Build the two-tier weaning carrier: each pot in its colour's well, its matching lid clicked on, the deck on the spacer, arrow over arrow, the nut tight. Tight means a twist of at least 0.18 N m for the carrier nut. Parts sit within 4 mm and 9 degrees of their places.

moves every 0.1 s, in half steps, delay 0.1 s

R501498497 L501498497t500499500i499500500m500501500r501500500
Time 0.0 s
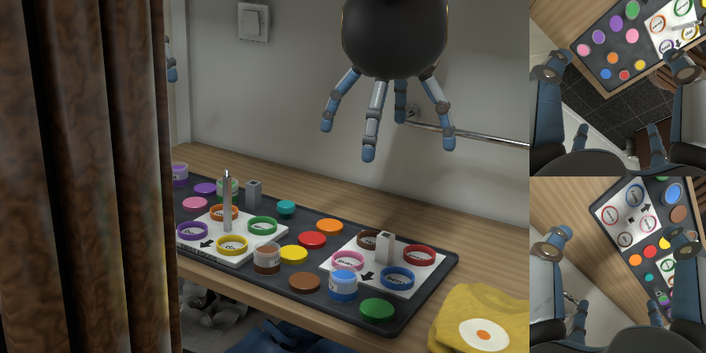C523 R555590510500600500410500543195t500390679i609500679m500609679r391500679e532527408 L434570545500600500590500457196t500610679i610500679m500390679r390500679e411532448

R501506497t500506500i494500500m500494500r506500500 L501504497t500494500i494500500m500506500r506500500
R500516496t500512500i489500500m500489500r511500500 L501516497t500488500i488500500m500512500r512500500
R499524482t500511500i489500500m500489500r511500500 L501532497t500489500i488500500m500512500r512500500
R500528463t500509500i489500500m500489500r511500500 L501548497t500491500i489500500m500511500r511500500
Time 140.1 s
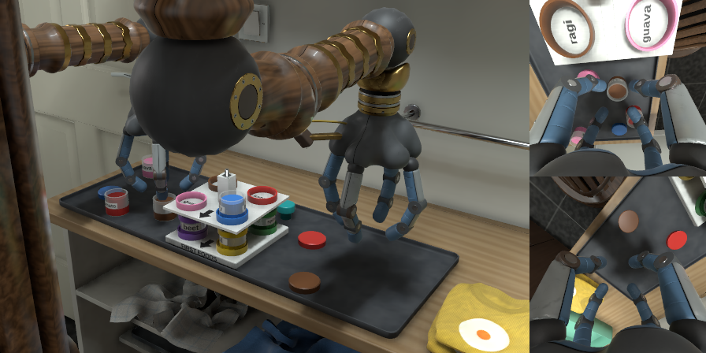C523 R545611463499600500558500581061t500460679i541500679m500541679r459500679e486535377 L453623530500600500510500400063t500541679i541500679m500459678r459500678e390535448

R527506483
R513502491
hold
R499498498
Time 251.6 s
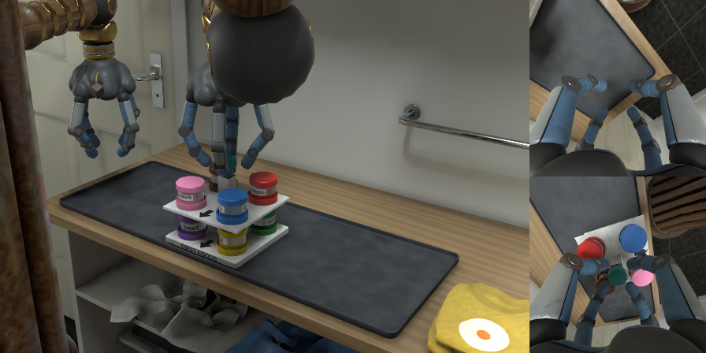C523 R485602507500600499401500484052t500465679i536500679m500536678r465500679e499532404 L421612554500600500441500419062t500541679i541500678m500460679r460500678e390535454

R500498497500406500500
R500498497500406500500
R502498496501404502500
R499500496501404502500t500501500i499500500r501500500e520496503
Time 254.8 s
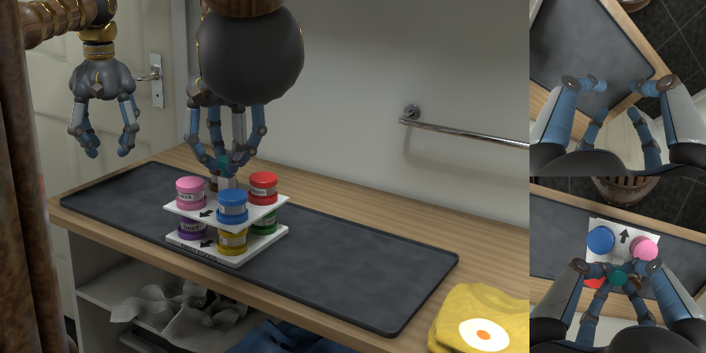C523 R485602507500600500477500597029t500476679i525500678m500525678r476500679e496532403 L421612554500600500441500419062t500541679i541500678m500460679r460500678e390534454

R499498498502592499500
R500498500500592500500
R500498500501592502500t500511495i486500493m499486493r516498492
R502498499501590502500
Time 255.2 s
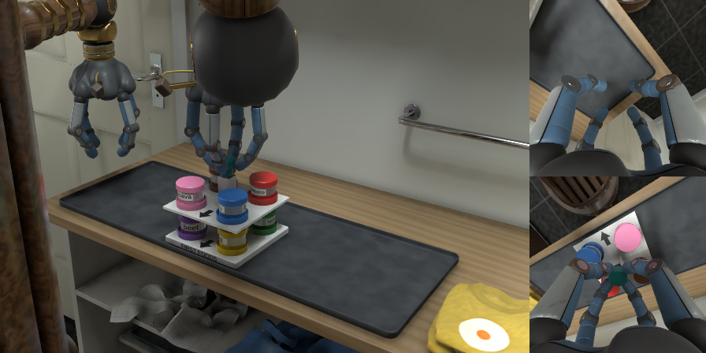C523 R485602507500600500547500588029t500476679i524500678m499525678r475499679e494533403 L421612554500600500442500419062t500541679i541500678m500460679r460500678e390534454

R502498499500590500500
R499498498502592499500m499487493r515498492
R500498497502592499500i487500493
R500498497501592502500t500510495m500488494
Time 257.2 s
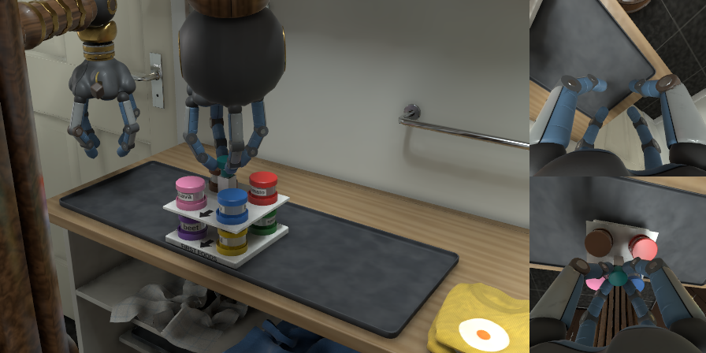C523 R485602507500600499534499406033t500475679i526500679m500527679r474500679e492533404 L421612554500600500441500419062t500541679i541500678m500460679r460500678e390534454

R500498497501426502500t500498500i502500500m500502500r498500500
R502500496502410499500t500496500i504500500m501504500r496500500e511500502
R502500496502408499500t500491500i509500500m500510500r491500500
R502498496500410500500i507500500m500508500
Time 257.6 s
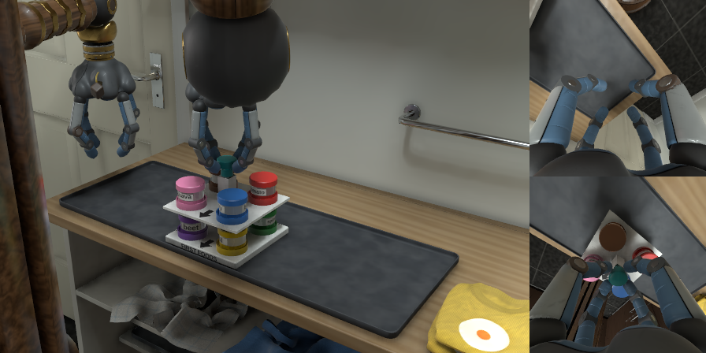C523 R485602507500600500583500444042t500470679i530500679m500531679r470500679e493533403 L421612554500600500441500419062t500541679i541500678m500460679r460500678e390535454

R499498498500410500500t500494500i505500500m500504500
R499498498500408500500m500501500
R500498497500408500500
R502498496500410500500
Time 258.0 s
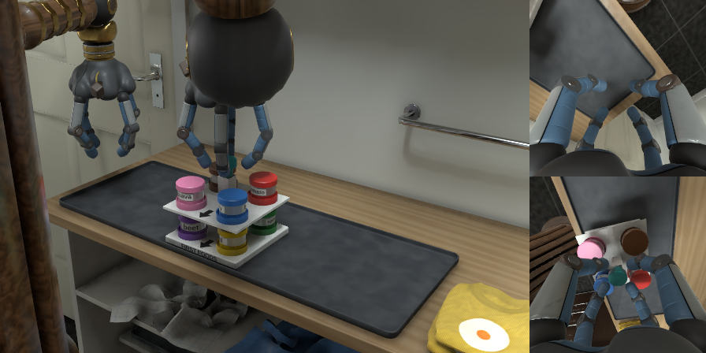C523 R485602507500600500599499512052t500464679i535500679m500536679r465500679e494533403 L421612554500600500441500419062t500541679i541500678m500460679r460500678e390535454

R500500497500410500500
R500500497500408500500
R500498497500408500500
R500498497500410500500
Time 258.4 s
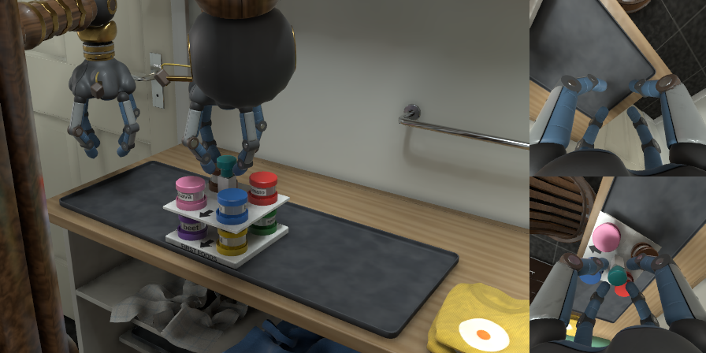C523 R485602507500600500567500574052t500464679i535500679m500536679r465500679e494533403 L421612554500600500441500419062t500541679i541500678m500460679r460500678e390535454

R500498497500410500500
R500498497500408500500
R500498497500408500500
R502498499500410500500
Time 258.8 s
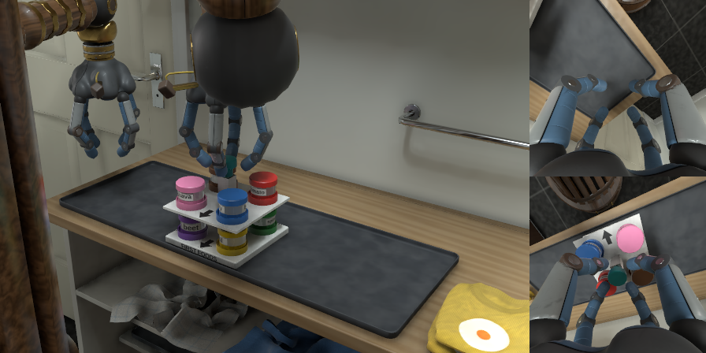C523 R485602507500600500502500600052t500464679i535500679m500536679r465500679e495533403 L421612554500600500441500419062t500541679i541500678m500460679r460500678e390535454

R502498499500408500500
R500498497500406500500
R499500496500406500500
R500500497500406500500e515498507
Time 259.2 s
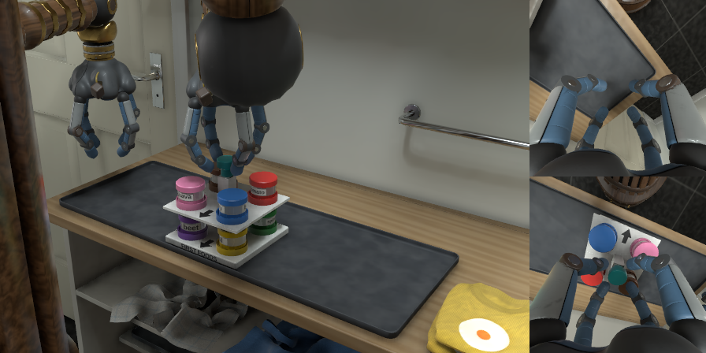C523 R485602507499600500435500576052t500464679i535500679m500536679r465500679e496533403 L421612554500600500441500419062t500541679i541500678m500460679r460500678e390535454

R500498497500404500500
R502498496500404500500
R499498496500404500500
R500498497502404499500
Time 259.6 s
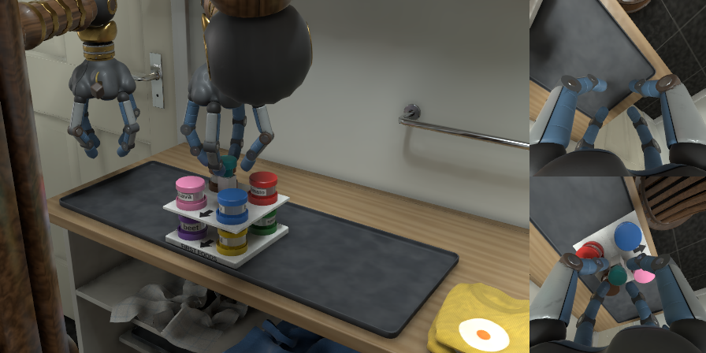C523 R485602507500600500401500511052t500464679i535500679m500536679r465499679e498532404 L421612554500600500441500419062t500541679i541500678m500460679r460500678e390535454

R500498497502406499500
R500500497500406500500
R500498497500404500500
R500498497500404500500e520496508
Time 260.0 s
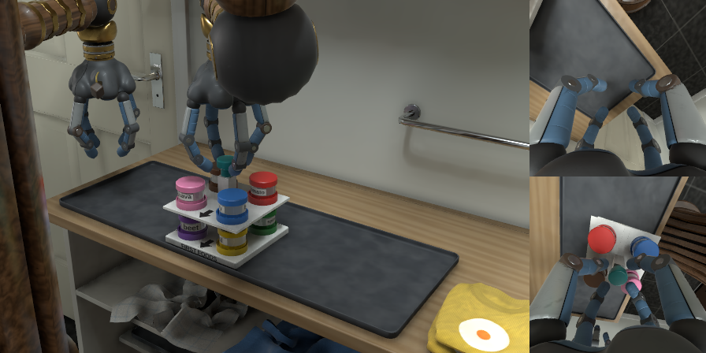C523 R485602507500600500425500434052t500464679i535500679m500536679r465499679e500532404 L421612554500600500441500419062t500541679i541500678m500460679r460500678e390535454

R500498497500404500500t500502500i498500500m500499500r502501500
R502500496500406500500t500508500i493500500m500493500r508501500
R499500496500406500500t500513500i488500500m500488500r512500500
R500498497500434500500t500508500i489500500m500488500r506500500
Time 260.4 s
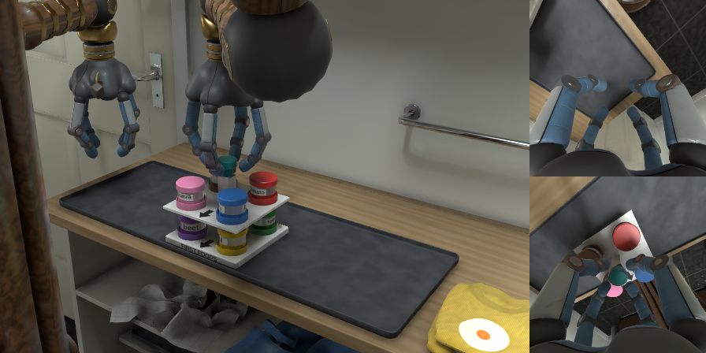C523 R485602507501600500487500401035t500474679i528500679m500528679r472500680e503532405 L421612554500600500441500419062t500541679i541500678m500460679r460500678e390535454

R502498499501472502500t500506500i494500500m500495500r507500500
R500498497t500503499i498500499m500498499r503500499
R500498497500502500500t500506497i493499496m501493496r509500496
Rt500508495i489499494m501489494r512500493
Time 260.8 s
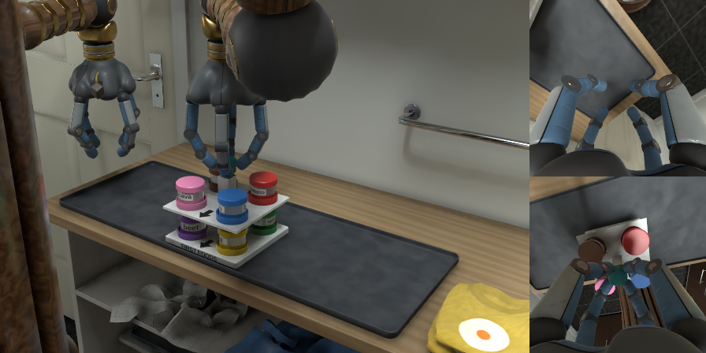C523 R485602507500600500492500400031t500475680i525500679m500526679r474500680e504531405 L421612554500600500441500419062t500541679i541500678m500460679r460500678e390535454

Rt500506497i493499496m501493496r508500496
Ri493499496m500493496r508500496
Rt500507497i491499496m500490496r510500495
Rt500508496i489499495m500489495r512500494
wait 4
R500496497500540500500
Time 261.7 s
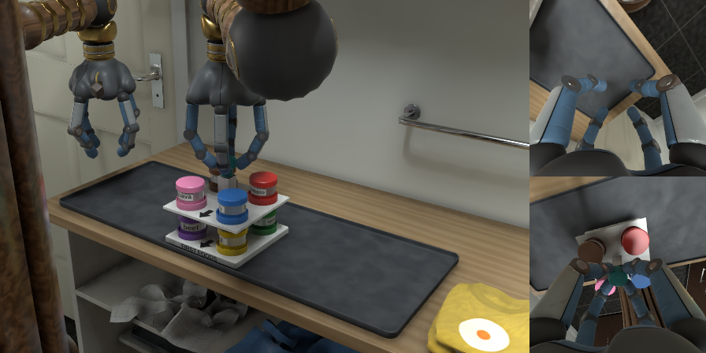C523 R485602507500600499492500400030t500476679i525500678m500526678r475500679e504531405 L421612554500600500442500419062t500541679i541500678m500460679r460500678e389535454

R500496497500582500500
R500496497500594500500t500508496m500488494
R500496497502594499500t500509495i487500493m500487493r514499493
R500496497502594499500t500510494i485500492m500485492r515499492
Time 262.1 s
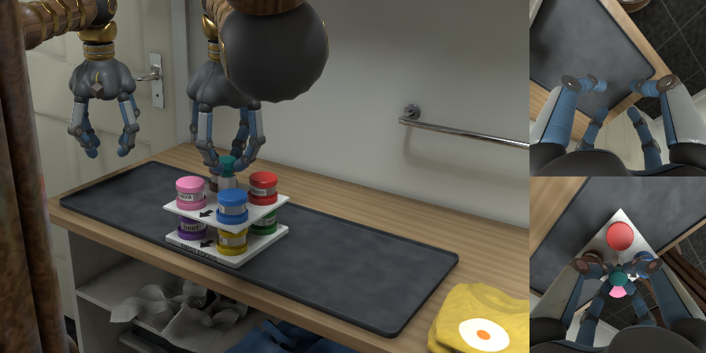C523 R485602507500600500431500427030t500476679i525500678m501525678r475501679e501532404 L421612554500600500441500419062t500541679i541500678m500460679r460500678e390535454

R500496497500594500500t500511495m499484492r516499492
R500496497500594500500t500512494i483500491r517499491
R500496497500594500500t500513493i482500490m499482490r519499490
R500496497500594500500
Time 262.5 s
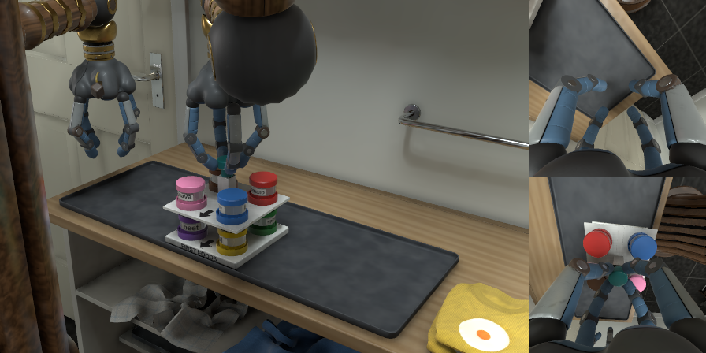C523 R485602507500600500400500492029t500476678i525500678m500525678r476500678e499532404 L421612554500600500441500419062t500541679i541500678m500460679r460500678e390535454

R500496497500594500500t500512494i482500491m499483491r518499491
R500494497500594500500
R500494497502594499500
R499496498502594499500
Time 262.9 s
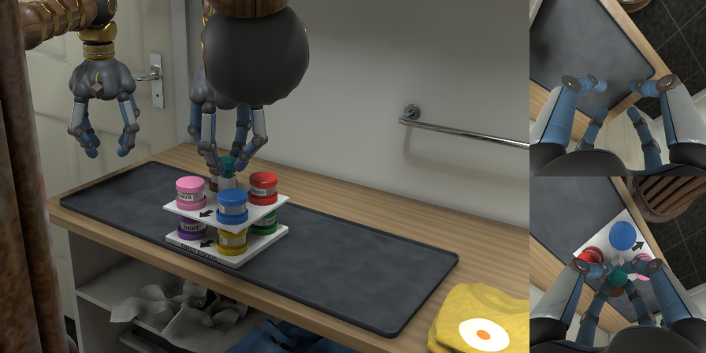C523 R485602507500600500421500561029t500476679i525500678m500525678r476500679e497533403 L421612554500600500441500419062t500541679i541500678m500460679r460500678e390535454

R499496498500594500500
R500496497501594502500
R502496499501594502500i484500492m500484492r517499491
R502496499500594500500
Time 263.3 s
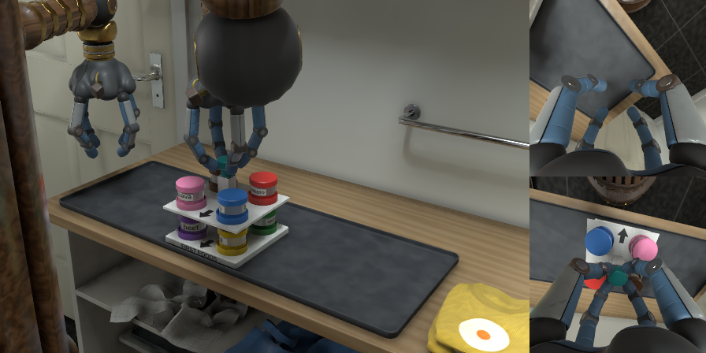C523 R485602507500600500491500600029t500476679i525499678m501525678r476500679e495533403 L421612554500600500441500419062t500541679i541500678m500460679r460500678e390535454

R502496499500590500500t500512494
R502498499502570499500m499485492
R502500499502546499500r516499491
R502502499500536500500i484501492
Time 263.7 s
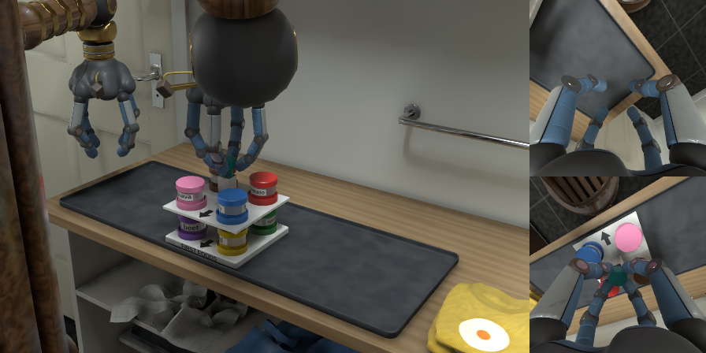C523 R485603507500600500535500594029t500476679i525499678m500525678r476500679e494533403 L421612554500600500441500419062t500541679i541500678m500460679r460500678e390535454

R502504499500536500500
R502504499500538500500
R502504499500540500500
R502504499502542499500
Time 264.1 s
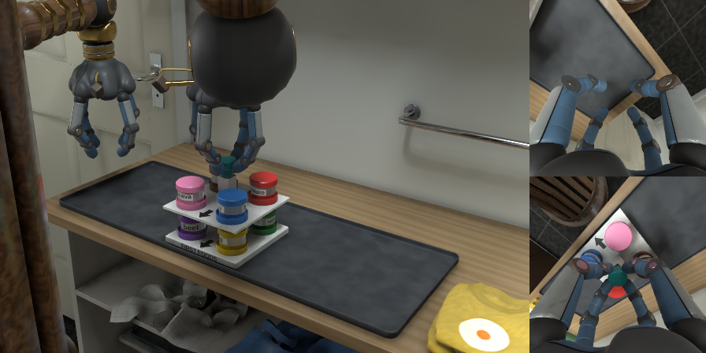C523 R485603507500600500561500579029t500476679i524499678m500525678r476500678e494533404 L421612554500600500441500419062t500541679i541500678m500460679r460500678e390535454

R502504499502542499500i483501491m499484492r518499491
R502504499500542500500
R502504499500542500500
R502504499502542499500
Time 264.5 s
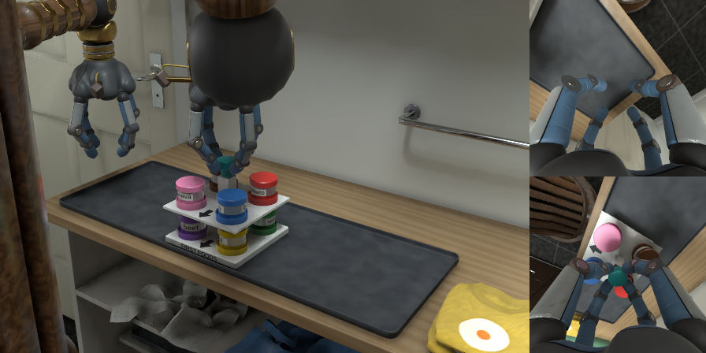C523 R485603507500600500586500552029t500476679i524499678m500525678r476500678e494533404 L421612554500600500441500419062t500541679i541500678m500460679r460500678e390535454

R502504499502542499500
R502504499500542500500
R502504499500544500500
R502504499502544499500
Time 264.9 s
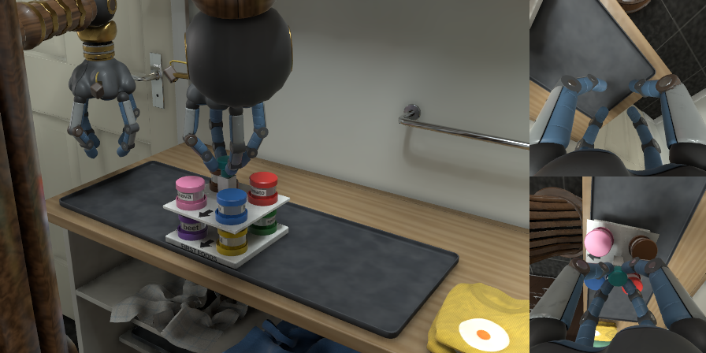C523 R485603507500600500597500525029t500476679i524498678m501525678r476501678e493533403 L421612554500600500441500419062t500541679i541500678m500460679r460500678e390535454

R502504499502542499500t500513493i483503491m497484492r518497491
R502504499500542500500
R502504499500542500500i483505491m495484492r517495491
R502504499500532500500
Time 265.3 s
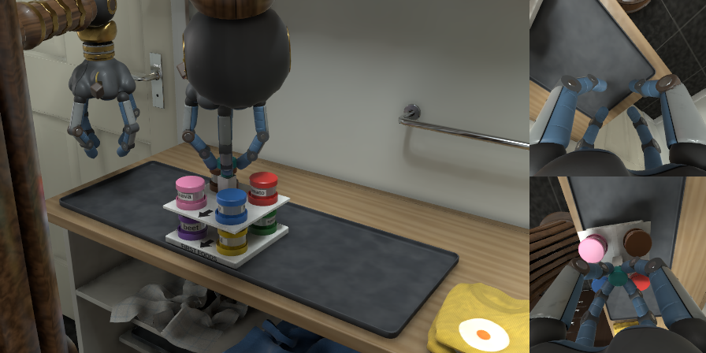C523 R485603507500600500600500491029t500476678i524497678m504525678r476503678e493533403 L421612554500600500442500419062t500541679i541500678m500460679r460500678e390535454

R502504499500522500500i482507491m493483492r518493490
R502504499502518499500t500514493m492483491r519491490
R502502499502516499500i482509491
R503502498500516500500m491482491r519490490
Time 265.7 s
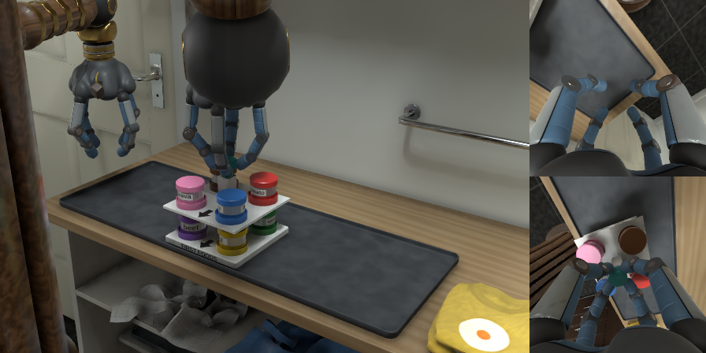C523 R485603507500600500598500481029t500476678i524496678m504525678r476503678e493533403 L421612554500600500441500419062t500541679i541500678m500460679r460500678e390535454

R503504498500516500500
R502504499500516500500i483511491m490483491r519489490
R503504498500516500500
R500498497500498500500t501513493i483512491m489483491r519487490
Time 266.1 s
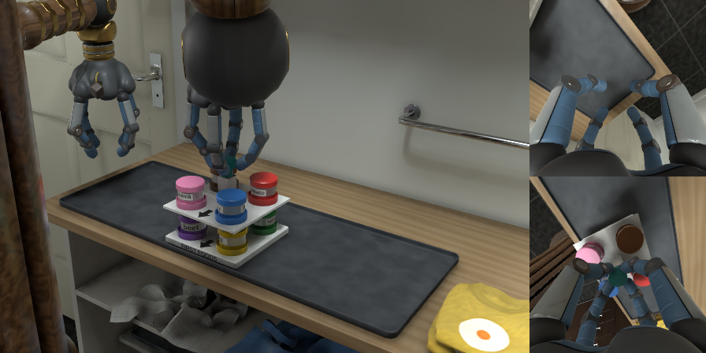C523 R485603507500600500596500471029t500476678i524497678m503525678r476503678e493533403 L421612554500600500442500419062t500541679i541500678m500460679r460500678e390535454

hold
R500500497
hold
Rt501513493i484513491m490483491r520487489
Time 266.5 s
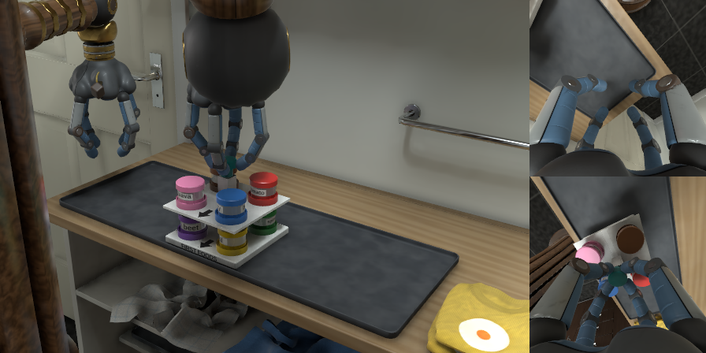C523 R485603507500600500597500475029t500476678i524497678m502525678r475503679e493533403 L421612554500600500441500419062t500541679i541500678m500460679r460500678e390535454

Rt501511494i486510492m492485492r517490490
Rt500505498i494504497m496494497r507496497
Rt500499500i500499500m500501500r499500500
R500500497500500500500t500499500i501500500
Rt500498500i502501500m499501500r498499500
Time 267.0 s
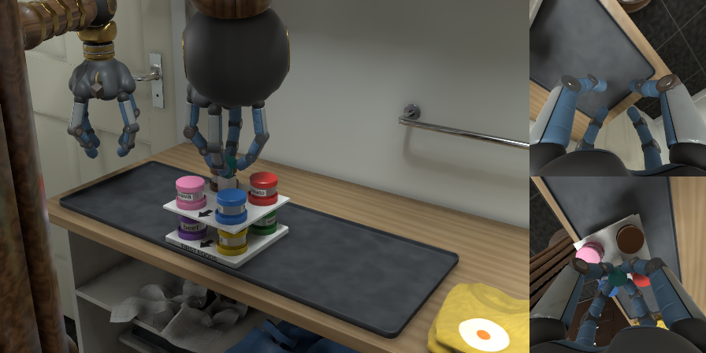C523 R485603507500600500597500475032t500475679i525496678m503526678r474503679e493533404 L421612554500600500441500419062t500541679i541500678m500460679r460500678e390535454

Rt500498500i502501500m499502500r498499500
Rt500495500i505501500m499505500r495499500
Rt500492500i508502500m498510500r492498500
Rm498507501r494498500
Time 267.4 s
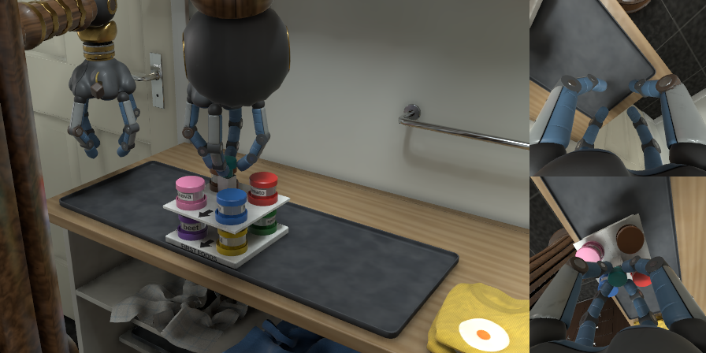C523 R485603507500600499597500475042t500470679i529498678m502531678r469502679e493533404 L421612554500600500441500419062t500541679i541500678m500460679r460500678e390535454

Ri505502501m498504501
Rr499499500
R502498496
hold
